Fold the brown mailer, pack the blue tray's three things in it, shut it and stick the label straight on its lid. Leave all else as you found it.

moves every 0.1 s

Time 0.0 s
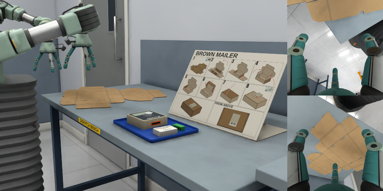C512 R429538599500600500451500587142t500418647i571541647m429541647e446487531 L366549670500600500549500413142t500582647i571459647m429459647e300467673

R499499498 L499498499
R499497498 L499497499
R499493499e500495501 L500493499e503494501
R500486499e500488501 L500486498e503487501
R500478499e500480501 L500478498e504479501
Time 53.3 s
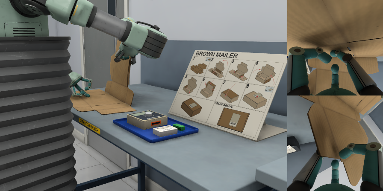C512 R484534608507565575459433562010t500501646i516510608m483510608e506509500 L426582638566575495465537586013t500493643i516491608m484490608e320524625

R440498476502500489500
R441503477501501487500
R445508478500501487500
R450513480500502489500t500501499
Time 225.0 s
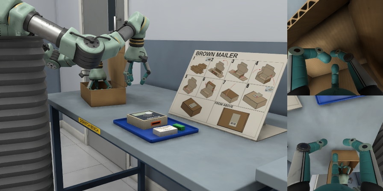C512 R491550558492598516401491510048t500468647i528516647m472516647e455516497 L441582633503600493463507593015t500492640i517491608m483490609e375535664

L498517499t500508506
L497517500
L497515499t500514511
Lt500517513
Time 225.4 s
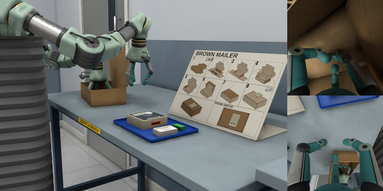C512 R493550557493598516401491510048t500468647i528516647m472516647e455516497 L442584634504600493464508593019t500485635i517491608m483490609e374536663

R500499500 Lt500519515
L497512497t500527518
Lt500530519
Lt500532519
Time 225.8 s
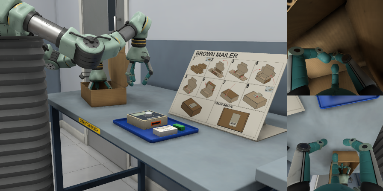C512 R493550557493599516401491510048t500468647i528516647m472516647e455516497 L442584634504600492464509593020t500485635i517491608m483490609e374536663

Lt500534520
Lt500537520
R501499501 Lt500539520
R501499502
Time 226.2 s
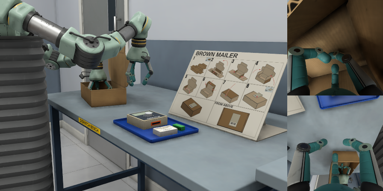C512 R493550557493598516401491510048t500468647i528516647m472516647e455516497 L442583633505600491464510593018t500487637i517491608m483490609e374536663

Lt500540519
Lt500542519
Lt500545519
R500500501 Lt500545519
Lt500543519
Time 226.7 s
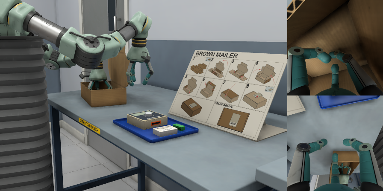C512 R493550557493598516401491510048t500468647i528516647m472516647e455516498 L442583633505599491464510593016t500489639i517491608m483490609e375536663

Lt500543519
Rt500492500i507504500m493504500 Lt500547518
Rt500483500i515508500m485508500 Lt500544518
Rt500476500i521512500m479512500
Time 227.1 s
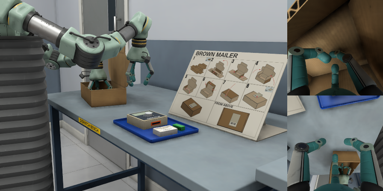C512 R493550557493598516401491510061t500461647i533519647m467519647e455516498 L442583633505599491464510593016t500490640i517491608m483490609e375536663

Rt500474500i524514500m476514500 Lt500544518
Rt500475500i525514500m475514500
Rt500473499i521512500m479512500
Rt500484500i517510499m483510499
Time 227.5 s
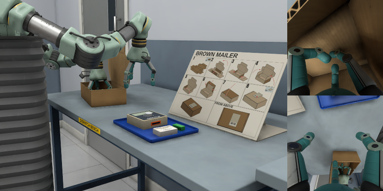C512 R493550557493598516401491510127t500428647i562535648m438536648e455516498 L442583633505599491464510593016t500490640i517491608m483490609e375536663

Lt500543517
Rt500496499
hold
Rt500498499
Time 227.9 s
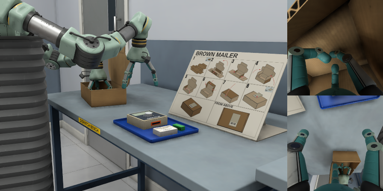C512 R493550557493598516401491510142t500418646i572541646m428541647e455516498 L442583633505599491464510593016t500490640i517491608m483490609e375536663

R504499505
R515499516500499500500
R524499528 Lt500544518
R523500537500498500500
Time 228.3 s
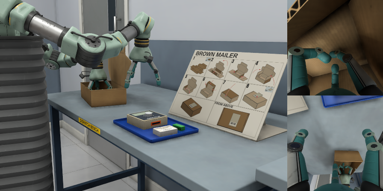C512 R497550561493598516401491509142t500418646i572541646m428541647e456515503 L442583633505600491464510593016t500490640i517491608m483490609e375536663

R513500540
R495500536500499498500
R479499526501500496500e493512509
R465500510502502493500 Lt500543518
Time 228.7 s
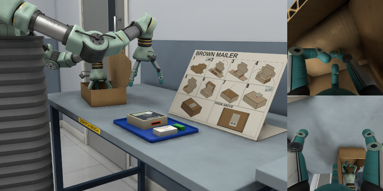C512 R498550572494599516401492508142t500418646i572541646m428541647e456514514 L442583633505599491464510593016t500490640i517491608m483490609e375536663

R456501497503504492500
R451504492503506493500 Lt500548518
R449505496502509497500
R450504508501513502500m501500500e494510486 Lt500548517
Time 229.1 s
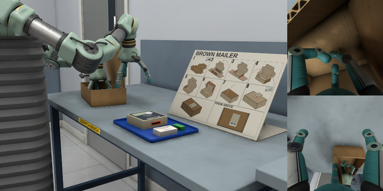C512 R484551570503598519401500515142t500418646i572541646m428539647e452521503 L442582633505599491464510593016t500490641i517491608m483490609e375536663

R454500520500517506500e500500502
R461496532499523508500m500505499e506491517 Lt500547517
R470492541498528508500m498507498e509484529 Lt500541516
R482492548499532507500m496509497e508483539
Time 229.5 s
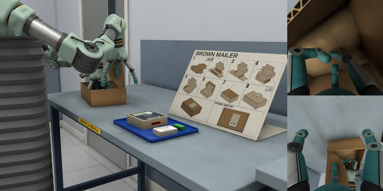C512 R471551577502598518407495537142t500418646i572541646m433536649e453520505 L442582633505599491464510593016t500491641i517491608m483490609e375536663

R494494551499532504500m494509496e505486544
R503499548500531502500m492508495e500491544 Lt500546517
R507503540500527501500m490506495 Lt500542518
R508504527500519500500m491504496 Lt500543518
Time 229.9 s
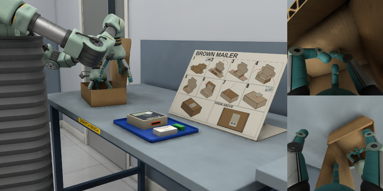C512 R470550592504599517425492566142t500418646i572541646m432544646e453517518 L442583633505599491464510593016t500490639i517491608m483490609e375536663

R507503516500511500500 Lt500543518
Rm492502497
Rm491501497
hold
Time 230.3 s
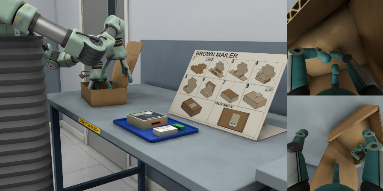C512 R471551595505598517432491573142t500418646i572541646m433544647e453516522 L442582633505599491464510593016t500490640i517491608m483490609e375536663

Rm490501497
Rm489500496
Rm489500496
Rm488499496
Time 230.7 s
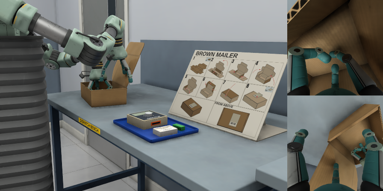C512 R471551596505598517432491573142t500418646i572541646m432543647e453517522 L442582633505599491464510593016t500490640i517491608m483490609e375536663

Rm488499496
R505502502m487499496
R507503502m488499496 Lt500543517
R509504503m489499496
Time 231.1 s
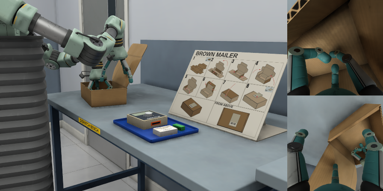C512 R472551596505598517432491572142t500418646i572541646m427543646e453517523 L442582633505599491464510593016t500490640i517491608m483490609e375536663

R509503503m491498496
Rm493498497
hold
R503501501m495497498
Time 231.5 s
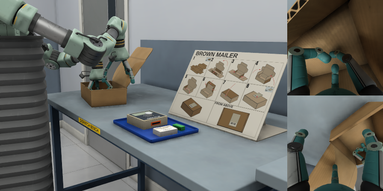C512 R474552596505598517431491572142t500418646i572541646m425542645e452517523 L442583633505599491464510593016t500490640i517491608m483490609e375536663

Rm496497498
hold
Rm497497499
hold
Rm498497500
R499499497499499500500m499496500
R491494488499495500500m499496501
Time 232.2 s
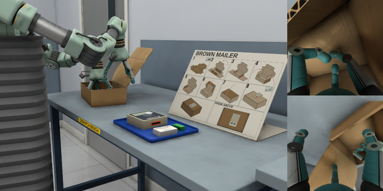C512 R474552597505598517431491572142t500418646i572541646m426542645e452517523 L442583633505599491464510593016t500490640i517491608m483490609e375536663

R486490477499488500500m500496501
R487489466499480500500m501496502
R494491459499474500500m502497501e505501462
R505494456499471500500m502499501e502503463
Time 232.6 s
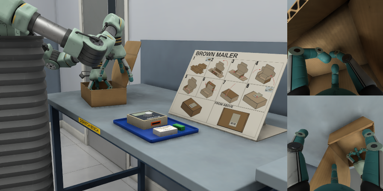C512 R470549588503598517420492559142t500418646i572541646m426538646e454516514 L442583633505599491464510593016t500490640i517491608m483490609e375536663

R515497458499470501500m502500501e501503468
R525499462499471501500e500502476
R527500467499475501500m501502500
R515502471m501502500
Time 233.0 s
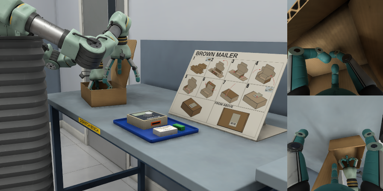C512 R476549575497598517405491531142t500418646i572541646m428539647e454517505 L442583633505599491464510593016t500490640i517491608m483490609e375536663

R496504473499496500500 L495517502
R470507474498509499500 L496514500
R449508475498518499500e494504461 L497511498
R435508476498524500500e493502461 L498508497
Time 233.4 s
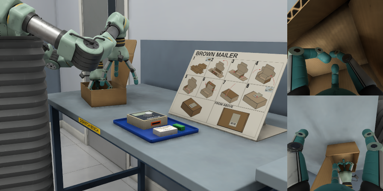C512 R470550566498599516406493534142t500418646i572541646m429540647e453518495 L442582632504600491464510593015t500491641i517491608m483490609e375536663

R436508478498524500500e494500468 L498506496t500542516
R453505485498518501500e497499480 L499504496t500541515
Re499499491 L499503497t500541513
L499502497
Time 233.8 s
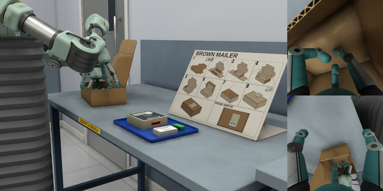C512 R454553560501599514416494553142t500418646i572541646m429540647e452518487 L443580630504600492464509593010t500501648i517491608m483490609e378535663

L499500498t500535510
L498497499t500531508
L498490500t500527507
L496475502
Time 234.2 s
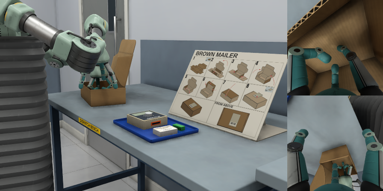C512 R454553560501599514416493554142t500418646i572541646m429540647e452518487 L444578629503600493464508593022t500519654i517491608m483490609e380533663

L492458502t500512502
L484443500500499500500t500490498e509462528
L473438500t500473493e503457533
L462443505t500473492e491458536
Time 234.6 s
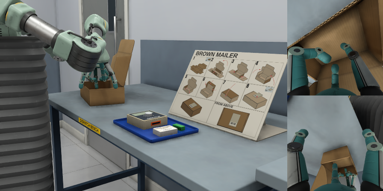C512 R454553561501599514416493554142t500418646i572541646m429540647e452518487 L440564629503600493463507593023t500521655i517491608m483490609e382523671

L456453516499500500500e477463538
L458467534497500500500t500490495e460473536
L464478551496500499500e447483533
R499499500 L471486564495503499500e442489528
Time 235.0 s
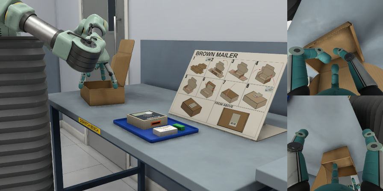C512 R454553561501599514416493554142t500418646i572541646m429540647e452518487 L427552638504600491463510592010t500501647i517491608m483490609e371513683

L479490569496508498500e447492521
L491493569497517497500e460497513
L502495566499526495500e478502504
L512498561500532495500
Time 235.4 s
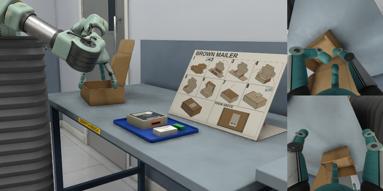C512 R454553561501599513416493554142t500418646i572541646m429540647e452518487 L423549660506599487477514596009t500500647i517491608m483490609e356511688

L517500557501536494500
L521501553502537494500
L521501552502538494500
L521501551502538494500e527504491
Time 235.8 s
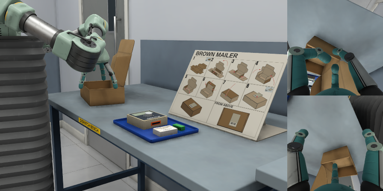C512 R454553561501599513416493554142t500418646i572541646m429540647e452518487 L430550678506599485517514598009t500500647i517491608m483490609e359514687

L521500551502538493500e529498493
L522500551502538493500e534494492
L520500546502535494500e534491492
L514499531502525496500
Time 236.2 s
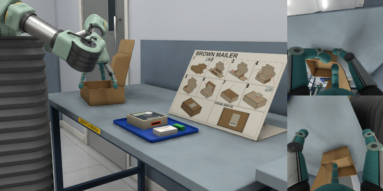C512 R454553561501599513416493554142t500418646i572541646m429540647e452518487 L436550695506598483555511583009t500500647i517491608m483490609e368512685

L507499515
hold
hold
hold
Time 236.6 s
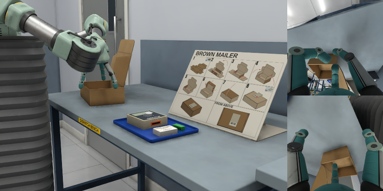C512 R454553561501599513416493554142t500418646i572541646m429540647e452518487 L438550699506598484565509576009t500500647i517491608m483490609e371511684

hold
hold
hold
R499499498 L500498497
hold
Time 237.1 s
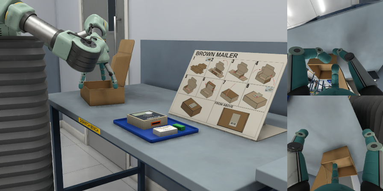C512 R454553561501599513416493554142t500418646i572541646m429540647e452518487 L438550699506599484565509576009t500500647i517491608m483490609e371511684

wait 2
L499498498
Rt500510505i495497503m505498502
Rt500536511i479489508m514492506
Rt500568507i458480510m540477510
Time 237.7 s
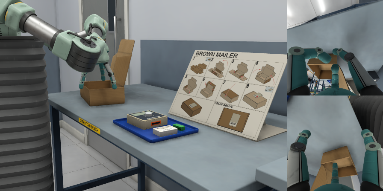C512 R454553561501599513416493554134t500429651i567539649m433538649e452518486 L438550698506599484565509576009t500500647i517491608m483490609e371511684

Rt500589490i448475507m551470507
Rt500583473i461481502m539477504
Ri478489499
Rt500524484i492496499
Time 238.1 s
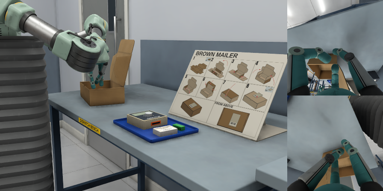C512 R454553561501599513416493554033t500520640i521517657m476513657e452518486 L438550698506599484565509576009t500500647i517491608m483490609e371511684

Rt500504497i496498498m505497498
Rt500494505i494495490m507496489
Rt500477514i492492472m506497472
Rt500470515i502497458m500500461
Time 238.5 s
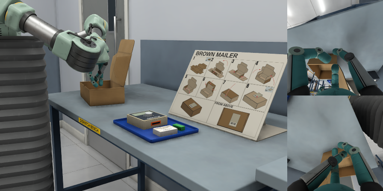C512 R454553561501599513416493554017t500525637i509508646m490505646e452518486 L438550698506599484565509576009t500500647i517491608m483490609e371511684

Rt500474511i508501463m497503462
Rt500483508i505504478m495505476
Rt500492503i502502489
Rt500497501i502501496m497502497
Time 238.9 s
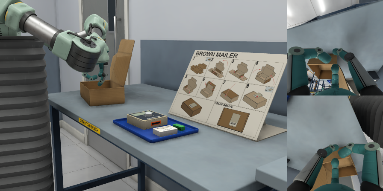C512 R454553561501599513416493554009t500503646i515509611m485509609e452518486 L438550698506599484565509576009t500500647i517491608m483490609e371511684

Rt500497500 L499498499
R495498511500508501500i501501499 L500497506
R489498527499519503500 L502497515500501500500
R484498542498529505500 L502497517
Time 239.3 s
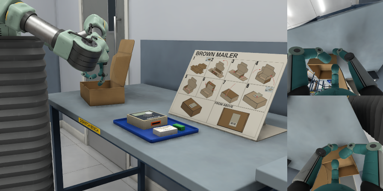C512 R453553563501599513420493560009t500500646i517509608m484509608e453517489 L439550700506599484565509576009t500500647i517491608m483490609e372511684

R482498550497534507500e513488554 L501498512500501500500
R481498555497536507500e509488560
R480498559497535506500e505489564
R480499564498528504500e500490569
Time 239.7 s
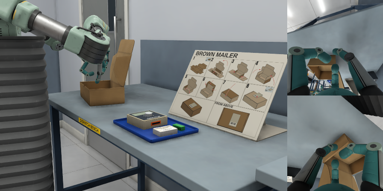C512 R448553578498599510445491583010t500500646i517510608m484509608e457513507 L439550703505598483565509575009t500500647i517491608m483490609e374510684

R482500568498519502500e493493573
R486503570498510501500e486497574
R491506571498504500500e478500573 L499498499
R504516561e473510561
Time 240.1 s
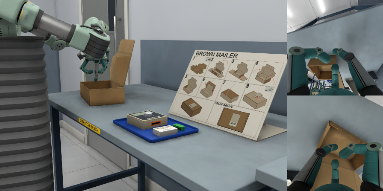C512 R443554603497600507464493593010t500500646i517510608m484509608e454511531 L439550704505599484566509575009t500500647i517491608m483490609e374510684

R519528547
R524541527
R519550512500500499500
R510553503
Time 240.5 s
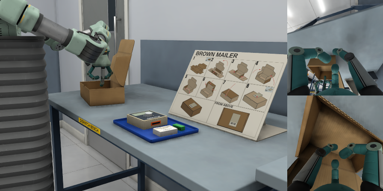C512 R448565616497600506464494593010t500500646i517510608m484510609e445517542 L439550704505598484566509575009t500500647i517491608m483490609e374510684

R504551499
R501543498
R500532497
R500522496
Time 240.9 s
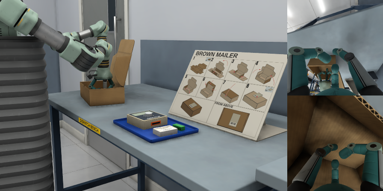C512 R449579616498600506464494593010t500500646i517510608m484510608e440524542 L439550704505599484566509575009t500500647i517491608m483490609e374510684

R501515495
R501512495t500499501
R500514495t500498502
R500516496
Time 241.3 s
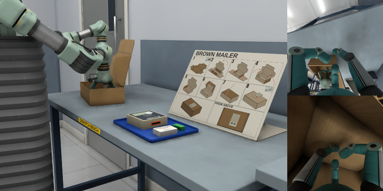C512 R450582615498600507464493593014t500506642i517510608m484510608e439526541 L439550703506599484566509575009t500500647i517491608m483490609e374510683

R500518496t500493505
R499517497
Rt500488509
Rt500484513
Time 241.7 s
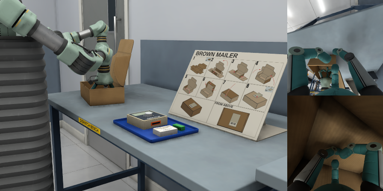C512 R451584615498600508464492593019t500514635i517510608m484510609e439527541 L439550703506599484565509575009t500500647i517491608m483490609e374510683

Rt500482515
Rt500480516
Rt500478516
Rt500476516
